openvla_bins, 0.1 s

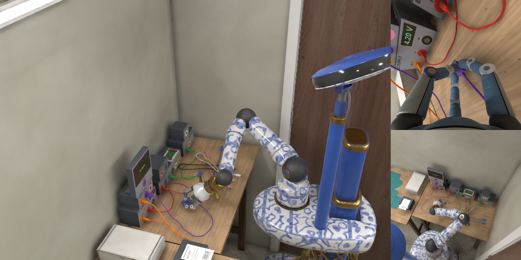R -45 337 1917, -69 50 52, 69 68 25, 7, tips 0 -2 144, 15 5 145, -15 6 145. Base. Camera 2189, -4 -84 -54

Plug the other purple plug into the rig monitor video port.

129 126 127 128 128 128 0 128 128 128 128 128 128 128 128 128 128 128 128
